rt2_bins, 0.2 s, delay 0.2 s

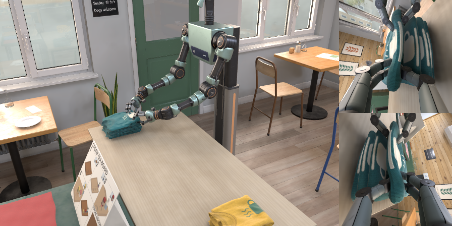R 654 -74 90, 71 65 -29, 37 0 93, 3, tips 0 -8 142, 12 12 146, -12 11 145. L 653 48 90, 72 -63 -29, -38 0 -93, 4, tips 0 8 142, 12 -13 146, -12 -13 146. Base. Camera 1238 1859 1035, -38 -82 -43, -90 44 -4

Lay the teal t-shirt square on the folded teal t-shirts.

0 129 128 126 127 139 128 255 128 128 128 128 128 128 128 128 128 129 128 127 127 136 126 255 128 128 128 128 128 128 128 128 128 128 128 128
